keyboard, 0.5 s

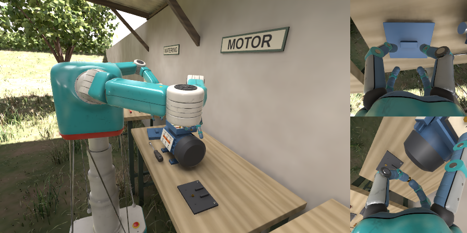R 88 296 695, 0 100 0, 94 0 33, 5, tips 0 -9 111, 98 0 107, 0 10 111, -99 0 106. L -110 395 1134, 1 100 0, 86 -1 -50, 64, tips 0 38 123, 38 0 123, 0 -39 123, -38 0 123. Base. Camera 1291, 2 32 95, 100 -5 0

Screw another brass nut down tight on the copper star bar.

R> a1 f5 w109 q46 x5
